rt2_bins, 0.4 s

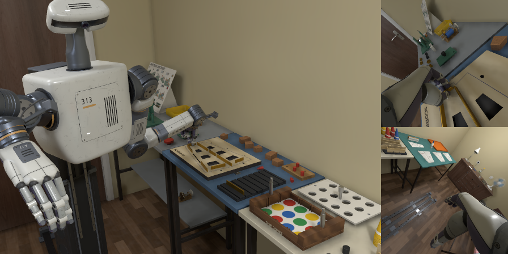R 444 -368 369, 0 0 -100, 100 0 0, 96, tips 15 -12 123, 21 106 124, 4 106 125, -13 107 122, -28 104 102. L -83 663 34, -7 5 -100, 88 -47 -9, 3, tips 15 -38 124, 24 -56 125, 5 -55 125, -10 -43 56, -22 -41 51. Base. Camera 1075 -665 751, -62 71 -34, 76 65 -5

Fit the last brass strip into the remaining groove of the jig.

0 128 128 128 128 128 128 0 128 128 128 128 128 128 128 128 128 128 128 128 128 128 128 140 122 150 128 128 117 220 128 131 128 127 126 128 129 125 128 128 132 133 128 129 131 128 128 128
